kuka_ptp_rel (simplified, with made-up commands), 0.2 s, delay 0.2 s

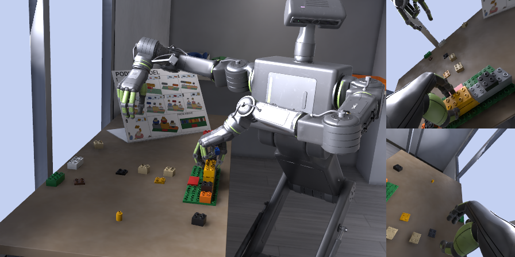R joints 65 95 -49 119 91 -68 15, 397 -393 941, -1 0 -100, 98 21 -1, 45, tips 15 17 124, 23 76 125, 6 77 125, -10 41 66, -22 39 59. L joints 82 9 -92 115 53 -63 51, 322 -144 809, -1 -2 -100, -47 88 -2, 26, tips 15 -25 124, 24 -67 125, 6 -67 125, -10 -43 55, -22 -42 51. Torso joints 294. Base. Camera 1439 547 1293, -79 -54 -27, -58 81 6

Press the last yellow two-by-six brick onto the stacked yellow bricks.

R: PTP_REL {A1 -0.01, A2 -0.02, A3 -0.01, A4 -0.06, A5 0.01, A6 0.01, A7 -0.04}
R: GRIP(44.6)
L: PTP_REL {A1 -0.78, A2 0.27, A3 -0.60, A4 0.08, A5 -1.03, A6 0.34, A7 0.08}
L: GRIP(10.4)
L: SET_thumb({thumb_x 0.5, thumb_y -3.6, thumb_z -2.0})
L: SET_index({index_x -0.1, index_y 2.1, index_z -1.0})
L: SET_middle({middle_x -0.4, middle_y 2.1, middle_z -1.0})
